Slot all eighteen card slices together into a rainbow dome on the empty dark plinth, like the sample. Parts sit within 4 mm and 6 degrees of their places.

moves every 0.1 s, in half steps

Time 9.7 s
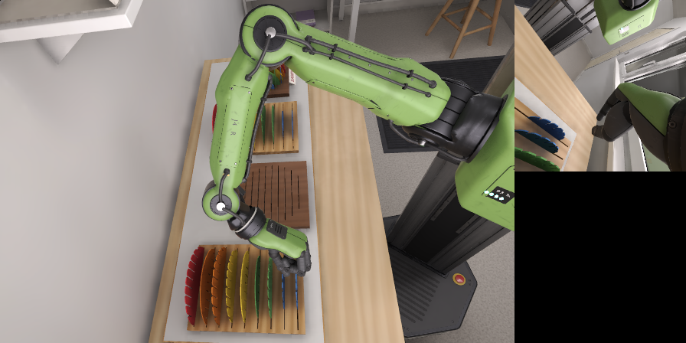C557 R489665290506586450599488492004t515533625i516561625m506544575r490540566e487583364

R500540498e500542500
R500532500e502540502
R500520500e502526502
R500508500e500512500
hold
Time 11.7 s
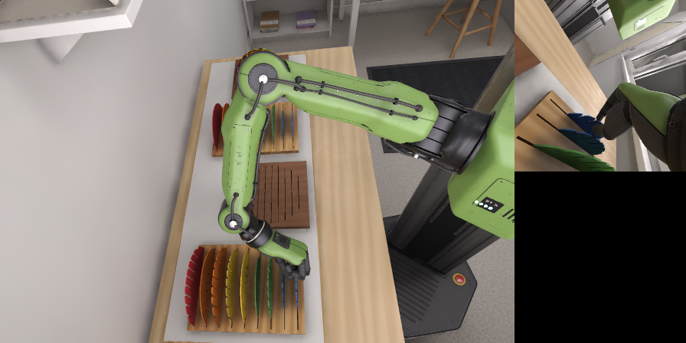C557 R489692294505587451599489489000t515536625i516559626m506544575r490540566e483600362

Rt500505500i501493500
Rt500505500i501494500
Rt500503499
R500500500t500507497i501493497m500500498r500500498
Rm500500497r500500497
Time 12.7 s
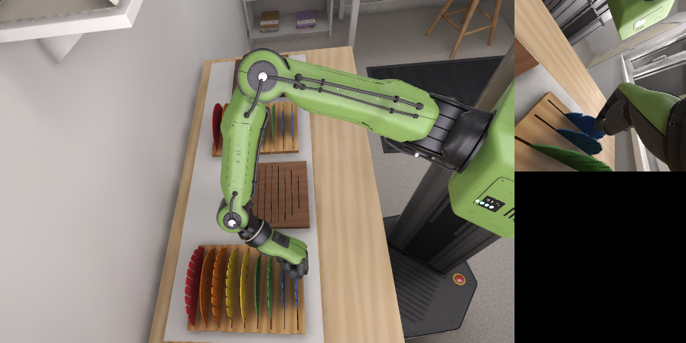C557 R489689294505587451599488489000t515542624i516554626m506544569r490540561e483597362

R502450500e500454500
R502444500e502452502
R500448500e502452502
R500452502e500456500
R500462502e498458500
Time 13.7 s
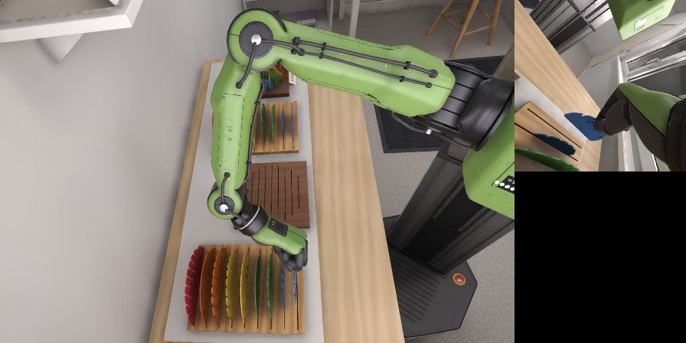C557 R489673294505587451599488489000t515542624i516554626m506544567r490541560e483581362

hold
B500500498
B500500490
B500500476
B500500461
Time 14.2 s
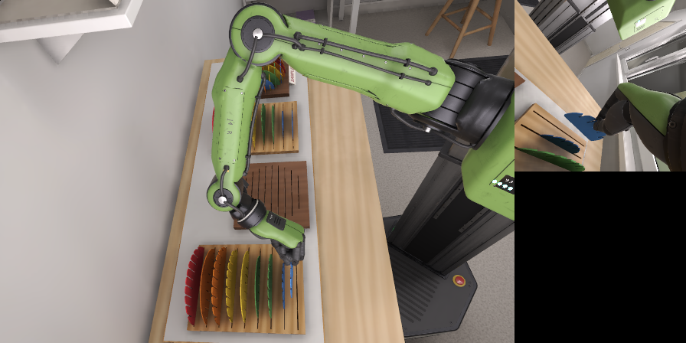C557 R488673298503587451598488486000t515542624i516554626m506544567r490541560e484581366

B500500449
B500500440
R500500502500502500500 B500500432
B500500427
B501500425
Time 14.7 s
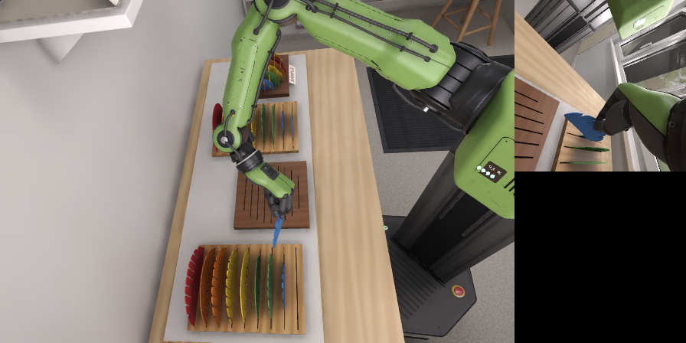C557 R482673326492587452592488464000t515542624i516554626m506544567r490541560e494581394

B501500426
B501500429
B501500435
B501500444
R500498498 B501500454
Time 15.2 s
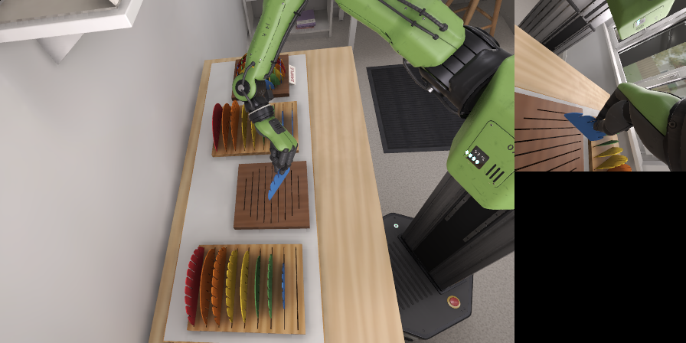C557 R485673360480587456579488440000t515542624i516554626m506544567r490541560e512581420

B501500467
B501500481
hold
hold
R502500498
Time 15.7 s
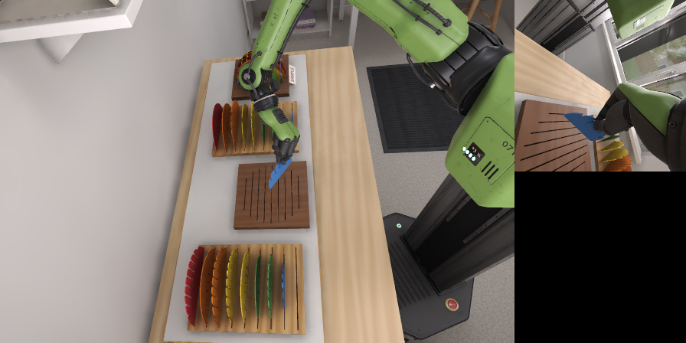C557 R486672365477587457576488436000t515542624i516554626m506544567r490541560e518581426

hold
hold
R504494498500492500500
R508488496498484502500
R512478494498472504500
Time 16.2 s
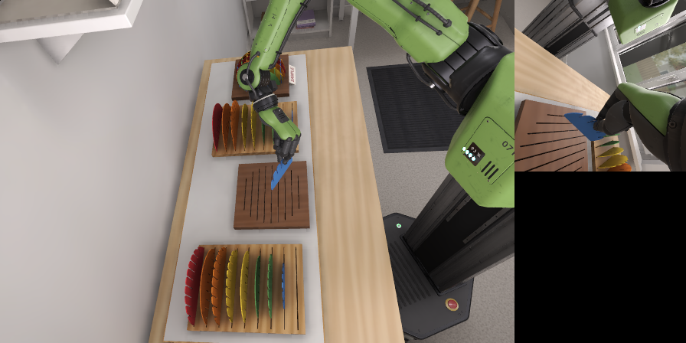C557 R487671364480587454581488443000t515542624i516554626m506544567r490541560e517579424

R518468491496462504500
R522462491494454502500
R522460491494452502500
R522462493494456500500
R520466493494462498500
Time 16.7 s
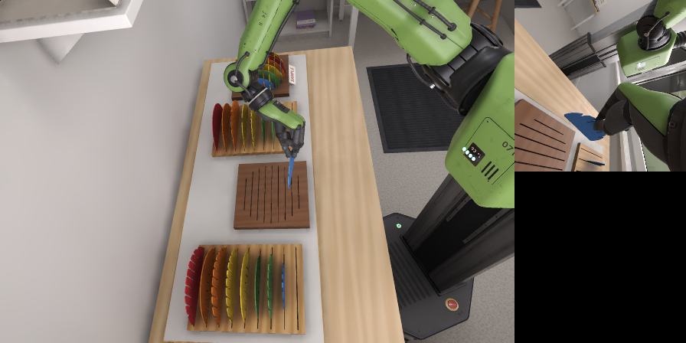C557 R493661362499584446597488481000t515542624i516554626m506544567r490541560e513571413

R514474495494472498500
R510482498496480498500
R506490500
hold
hold
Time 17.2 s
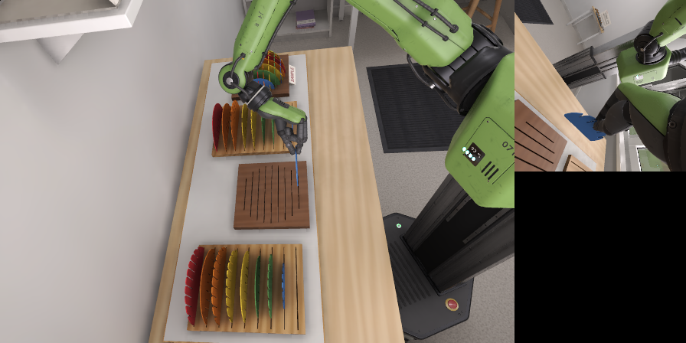C557 R495657361507583444599487493000t515542624i516554626m506544567r490541560e511568408

R500500500
hold
R500508498e500508500
R500522500e500522500
R500536500e500536500
R500548500e498546500
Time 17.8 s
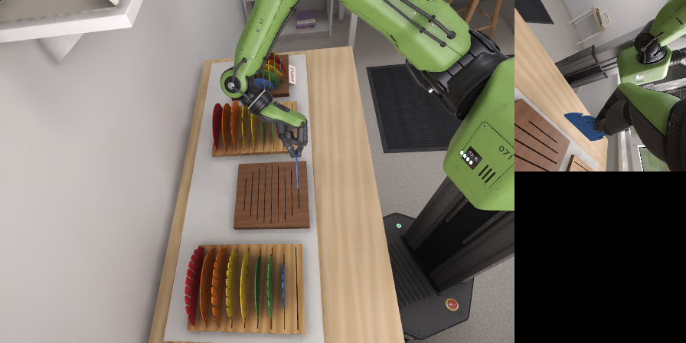C557 R495661361507583444599487493000t515542624i516554626m506544567r490541560e511572408

R500554500e498550500
R500554498e496548500
R500548498e498546500
R500544498e500544500
R500544500e500544500
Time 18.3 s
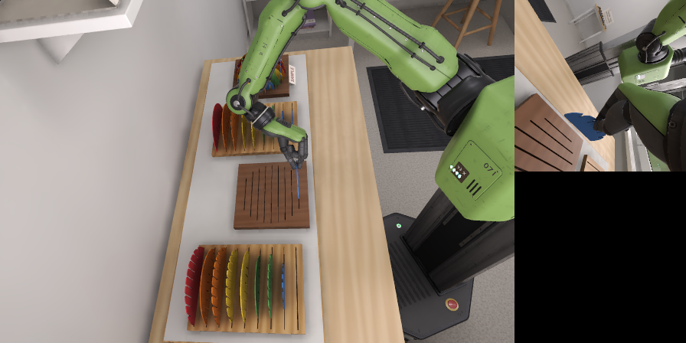C557 R495675361506583444599487493000t515542624i516554626m506544567r490541560e511586408

R500544500e500544500
R500542500e500544500
R500534498e504540502
R500522498e506528502
hold
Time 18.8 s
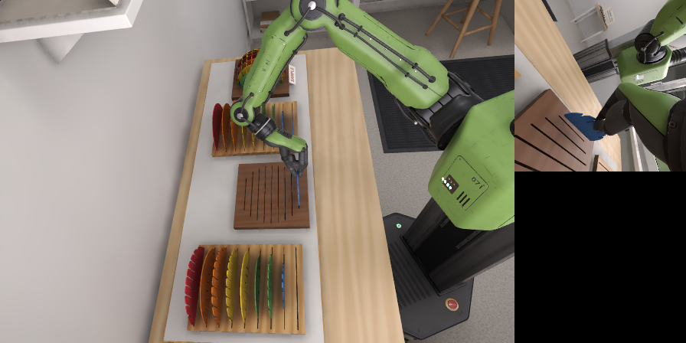C557 R495686361507583444599487492000t515542624i516554626m506544567r490541560e511596408

hold
R500500500
hold
hold
R500504498498500502500
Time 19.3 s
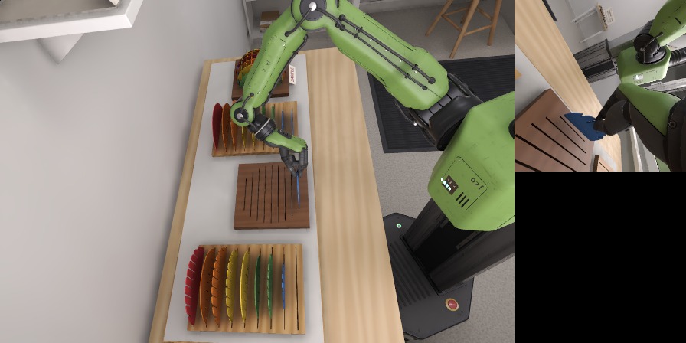C557 R495686361507583444599487493000t515542624i516554626m506544567r490541560e511596408

R498506498498500504500
R498508498
R500508500
R502510500
R502510500
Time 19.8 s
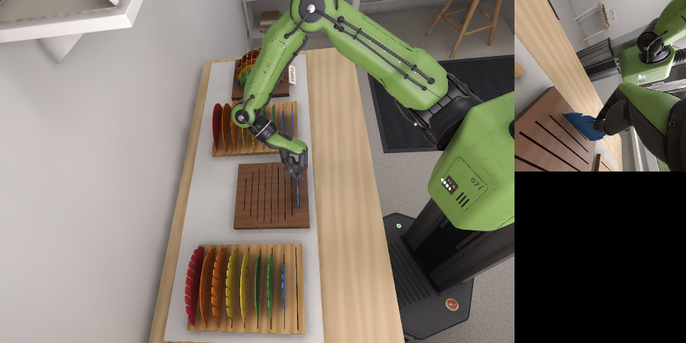C557 R495688361505582443599488493000t515542624i516554626m506544567r490541560e511597408

R500510500500500502500
R500508500
hold
R502502500
hold
hold
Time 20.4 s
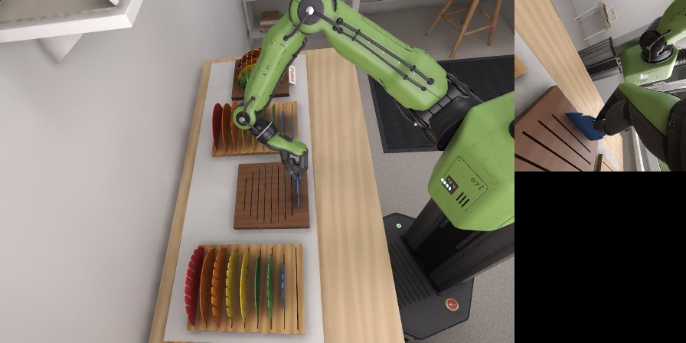C557 R495689361505582443599489493000t515542624i516554626m506544567r490541560e510598408

R500500502496500500500
R498502504494500500500
R498502506
R498502506500500498500
R500502502502500498500
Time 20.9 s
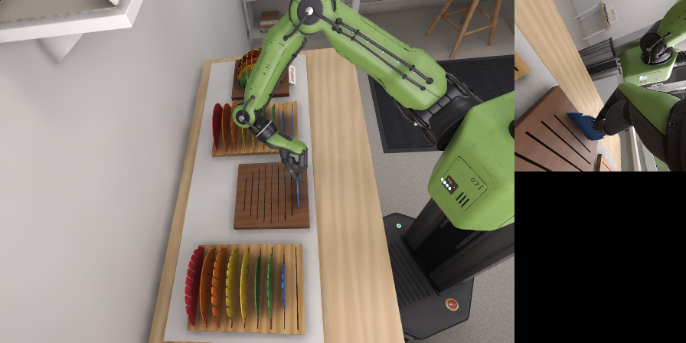C557 R495690362505581441599488493000t515542624i516554626m506544567r490541560e510599409

R500502496506500500500
R500504492510500500500
R500506490512500502500t502506498i501495498
R500506490512500502500t500502500i500498500
R500506492510500502500t500499500i500501500
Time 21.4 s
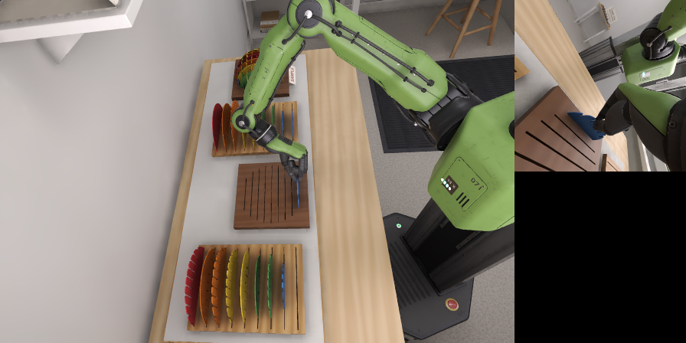C557 R495691361505585447599489492000t516542624i516555626m506544567r490541560e509597405

R502504496t500498500i500501500
R502500498t500496500i499504500
R500488500500500500500t500496500i499506500
R498474500500502498500t500493500i498513500m500500503r500499503
R490462504504510498500t500495500m500500505r500499505
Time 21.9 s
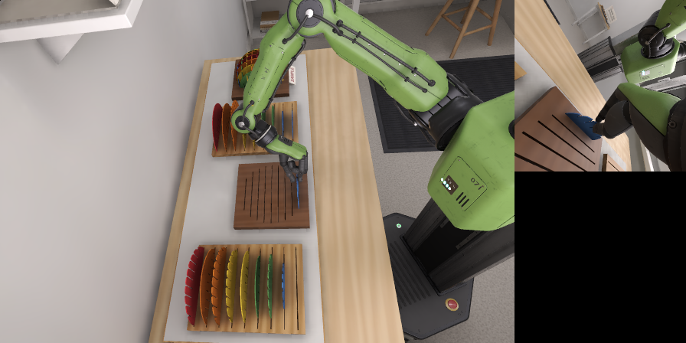C557 R495690360505586450599489492000t515537625i516556627m506544567r490541560e510596404

R478460509506520498500i500505499m500500502e521486523
R461468517512538498500i500498499m500500502r500500503
R449478524516554495500m500500502
R447480526516558493500i500497499r500500501
R455486522512552494500m500500502r500500501
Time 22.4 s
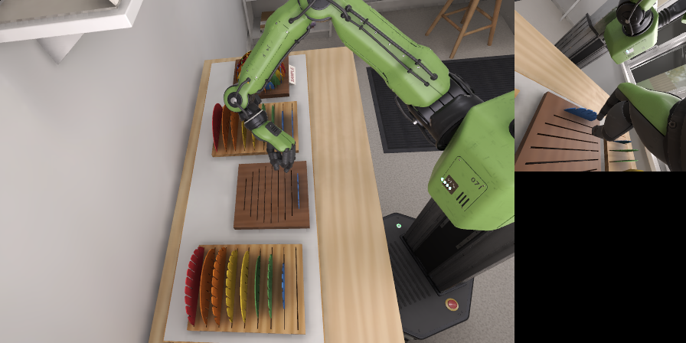C557 R484681366492592461588489455005t515533625i515562626m506544572r490540565e516595413

R467488515508540496500m500500502
R476492511504526496500
R488496504502512498500
R496500500500504500500
R500500498
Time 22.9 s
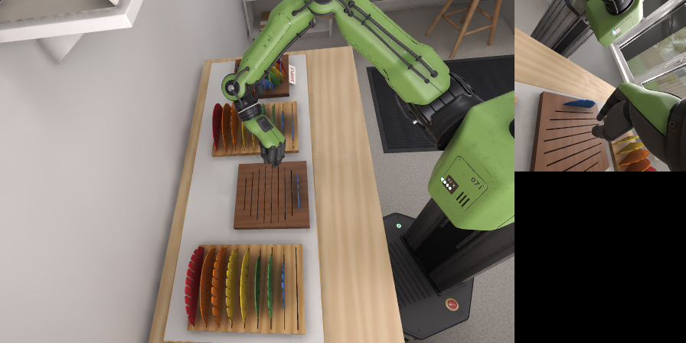C557 R478680368487593467576488436004t515533625i515561625m506543574r490540566e518596418

hold
hold
B500500507
B500500520
B500500535
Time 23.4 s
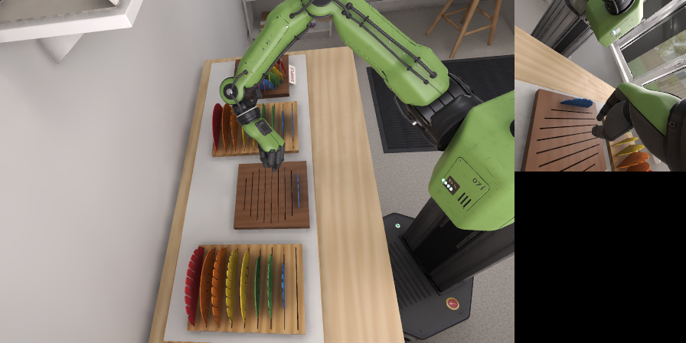C557 R477680364488593466579488439004t515533625i515561625m506543574r490540566e516596416

B500500547
B500500558
R502500498 B500500567
B500500573
B500500575
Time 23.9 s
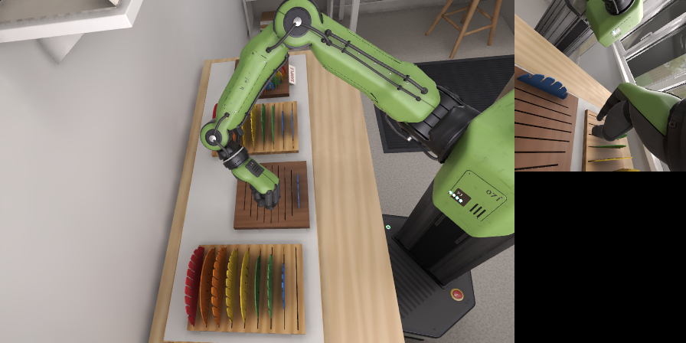C557 R474680336495593464589488457004t515533625i515561625m506543574r490540566e501596394

B500500574
B500500572
B499500567
B499500559
B500500548
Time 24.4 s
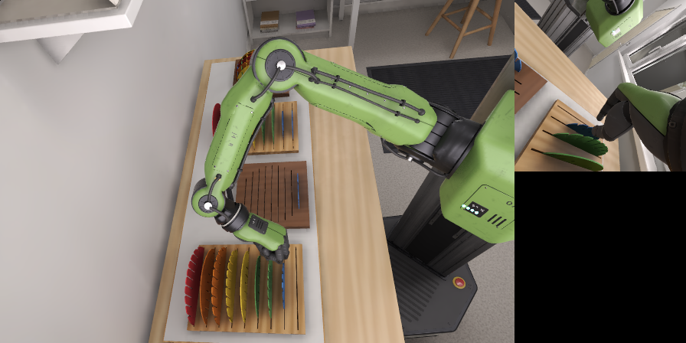C557 R479680300505593464598488483004t515533625i515561625m506543574r490540566e489596365

B500500535
B500500522
hold
R498500502
hold
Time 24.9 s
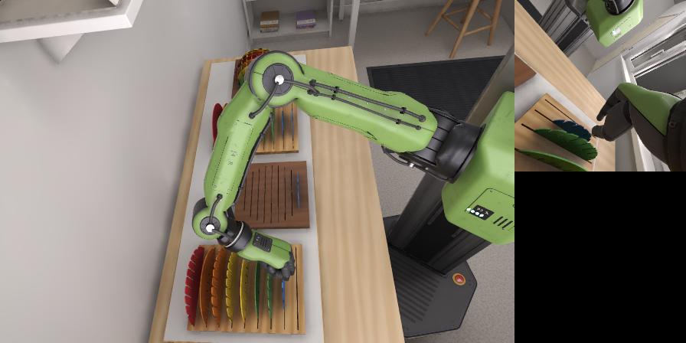C557 R481680293507593465599488488004t515533625i515561625m506543574r490540566e487596357

R500500500
hold
hold
R500502500
R502516502
R502532502
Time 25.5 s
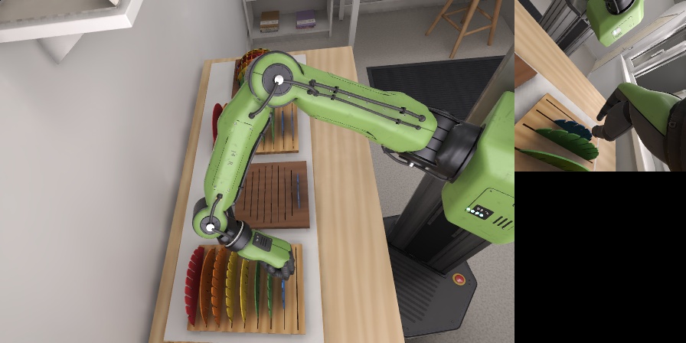C557 R481681294507593464599488488004t515533625i515561625m506543574r490540566e487597357

R504542502502502502500
R504546502
R502540502500502504500
R500530500
R500514500500500502500
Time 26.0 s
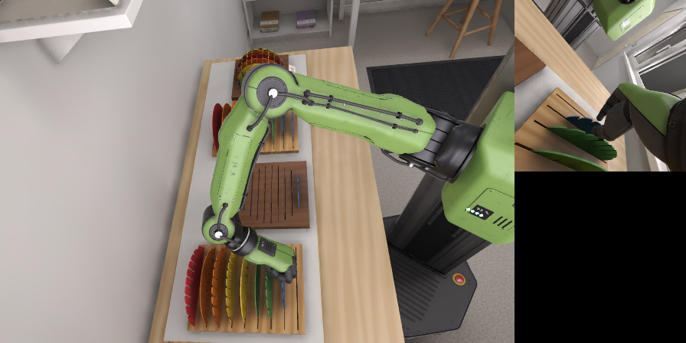C557 R482691294505594465599490487003t515534625i515561625m506543574r490540566e485601355

R500504500t500499500
Rt500498500
Rt500504500i501497500
Rt500504500i501496500
Rt500504500i501496500
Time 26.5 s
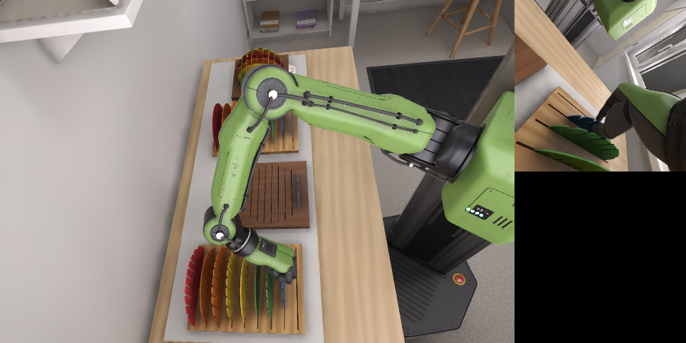C557 R481692294504594465599491487000t515538624i516558625m506543574r490540566e485601355

Rt500505500i500496500
Ri500496500
Rt500504500i500496500
Rt500502499i500498499
Rt500506498i501495498m500500498r500500498
Rm500500497r500500497
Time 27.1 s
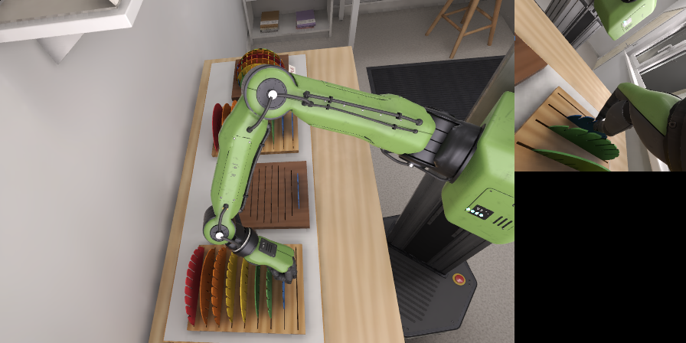C557 R482692294504594465599491487000t515541624i516555625m506544573r490540565e485601355

Rt501507498i501494498m500500497r500500497
Rm500500497r500500497
Rm500500497r500500497
Rm500500497
Rm500500497r500501498
R500492500e500492500
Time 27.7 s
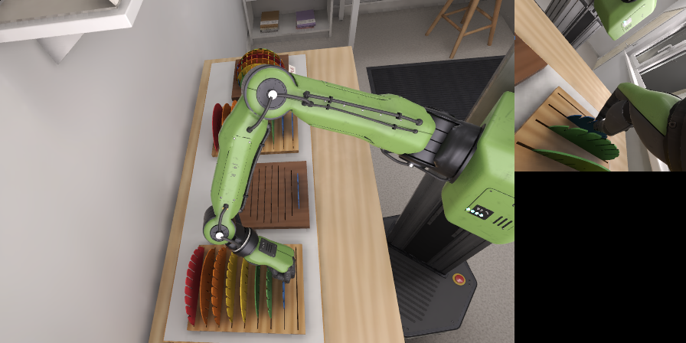C557 R482692294504594465599490487000t515542624i516555625m506544567r490541560e485601355

R500478500e500476500
R500462500e500462500
R502450500e502454502
R502444500e502450502
R500446500e502452502
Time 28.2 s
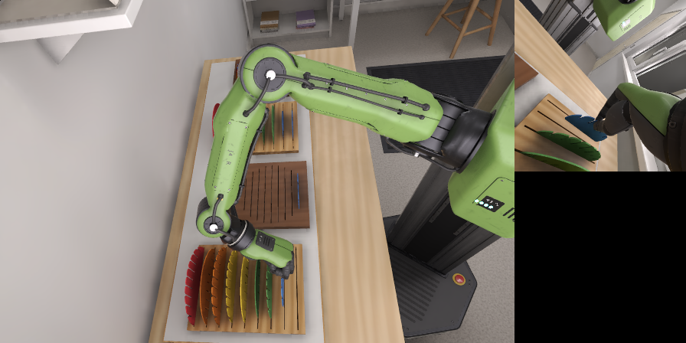C557 R482680294505594465599490487000t515542624i516555625m506544567r490541560e485591355

R500452500e500454500
R500456500e500456500
R500456502e500456500
R500460502e498458500
R502472500e498466498
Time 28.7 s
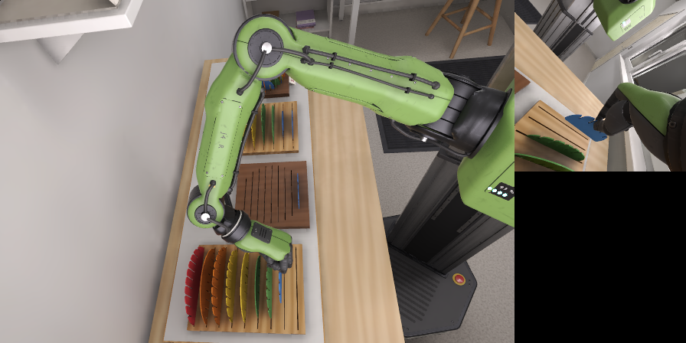C557 R481669294505594465599490487000t515542624i516555625m506544567r490541560e485579355

R502488500e498482498
hold
hold
hold
hold
B500500499
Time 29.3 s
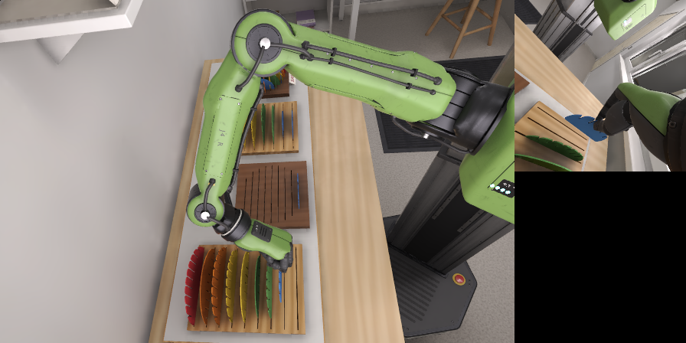C557 R482668294504594465599491487000t515542624i516555625m506544567r490541560e485576355

B500500490
B500500474
B500500456
R498500504 B500500443
B500500435
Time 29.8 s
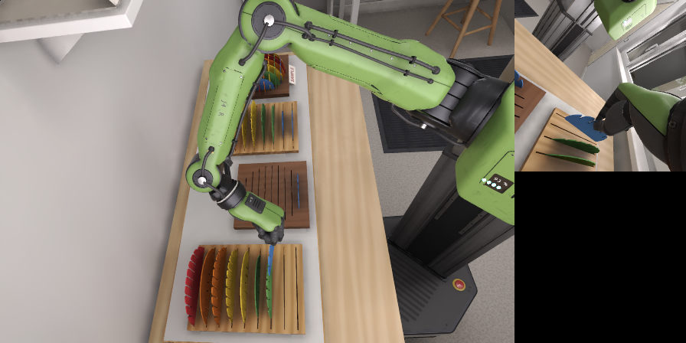C557 R477668309500594465597491476000t515542624i516555625m506544567r490541560e488576368

B500500434
B500500439
B500500448
B500500462
B500500480
